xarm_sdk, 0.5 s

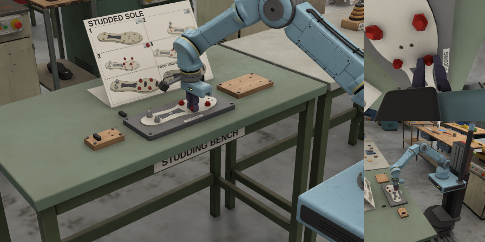R 667 151 919, 0 0 -100, -100 -1 0, 16. Base. Camera -480 1065 1608, 71 -54 -45, -62 -79 -3
arm.set_servo_cartesian([667.1, 151.3, 919.2, 180.0, -0.2, -89.5])
arm.set_gripper_position(183)
base.move(0.0, 0.0, 0.0)

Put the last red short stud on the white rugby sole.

arm.set_servo_cartesian([666.0, 147.5, 918.2, 179.9, -0.2, -123.2])
arm.set_gripper_position(0)
base.move(0.0, 0.1, 0.0)
